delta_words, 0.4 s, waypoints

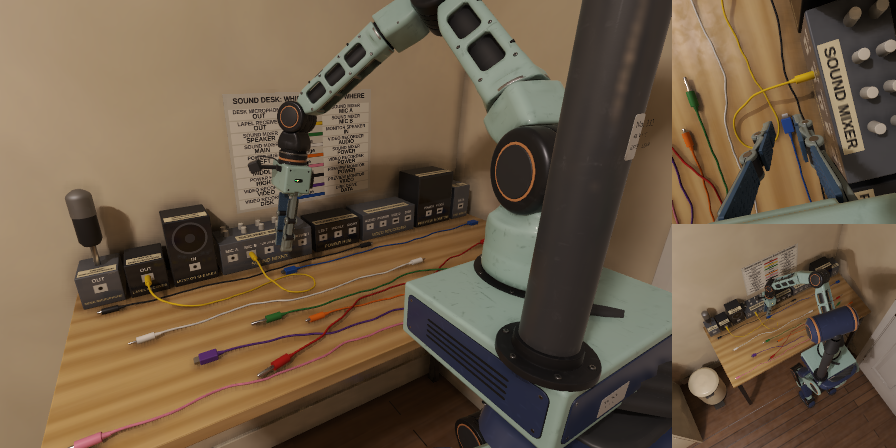R -131 346 794, -16 98 -8, -45 0 89, 30. Base. Camera 437, -1 36 93, 100 2 0

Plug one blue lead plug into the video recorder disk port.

R right 4 away 3 ccw 1 B500500500
